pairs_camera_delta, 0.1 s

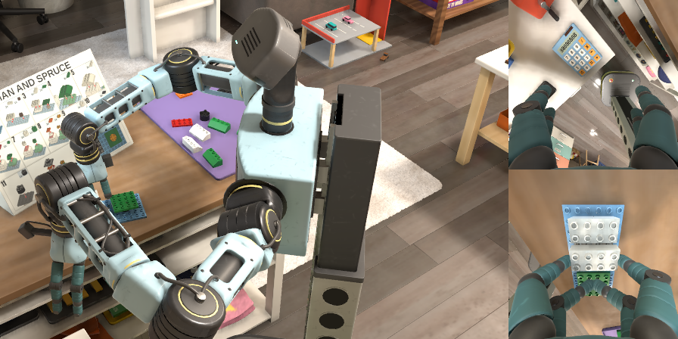R -394 70 1746, 7 74 67, -36 -61 71, 56, tips 19 -34 130, 19 38 131, -19 5 126, -19 -5 125. L -317 200 1237, -3 77 63, 14 -62 77, 112, tips 19 66 131, 19 -66 131, -19 -66 131, -19 66 131. Base. Camera 1231, 3 -78 -63

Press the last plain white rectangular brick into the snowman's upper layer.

R: position x=-2 y=+7 z=+5 rotation rx=+0.1 ry=-0.2 rz=+0.3 grip=-15 thumb thumb_x=+0 thumb_y=+34 thumb_z=-11 index index_x=+0 index_y=-51 index_z=-22 middle middle_x=+0 middle_y=-24 middle_z=-17 ring ring_x=+0 ring_y=+24 ring_z=-17 | L: position x=+0 y=+0 z=+0 rotation rx=+0.0 ry=+0.0 rz=+0.0 | base forward=+0 left=+0 turn_left=+0.0
